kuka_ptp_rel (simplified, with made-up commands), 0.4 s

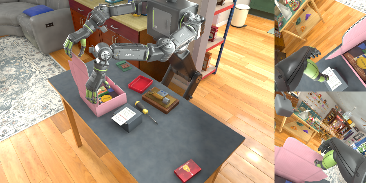R joints 90 15 -74 78 36 -77 62, 672 -30 350, 34 -1 -94, 94 -1 34, 35, tips 15 21 124, 21 71 126, 4 71 125, -13 72 122, -28 73 109. L joints 86 16 -62 38 60 -85 17, 671 199 243, -32 0 -95, -95 1 32, 82, tips 15 2 124, 21 -95 126, 4 -95 125, -12 -95 122, -27 -95 107. Torso joints 462. Base. Camera 989 917 898, -46 -61 -65, -79 61 -1

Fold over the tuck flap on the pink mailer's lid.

R: PTP_REL {A1 -1.04, A2 -0.06, A3 -0.37, A4 0.15, A5 -0.99, A6 0.54, A7 0.66}
R: GRIP(20.4)
R: SET_thumb({thumb_x 0.1, thumb_y 4.7, thumb_z 0.0})
R: SET_index({index_x 0.0, index_y -7.3, index_z 0.1})
R: SET_middle({middle_x 0.0, middle_y -6.0, middle_z 0.0})
R: SET_ring({ring_x 0.0, ring_y -6.1, ring_z 0.0})
R: SET_little({little_x -0.1, little_y -6.1, little_z 0.0})
L: PTP_REL {A1 -0.01, A2 0.03, A3 0.00, A4 0.06, A5 0.00, A6 -0.01, A7 0.02}
